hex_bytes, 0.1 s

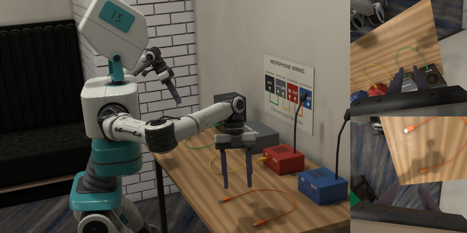R 155 670 1307, -1 95 -32, 100 1 1, 65. L -29 598 2099, 40 92 0, -1 0 100, 34. Base. Camera 1609, -2 31 95, 100 7 0

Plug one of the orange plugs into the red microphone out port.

84087A85187F80B9728BF88588775F82182F846BC8800800800
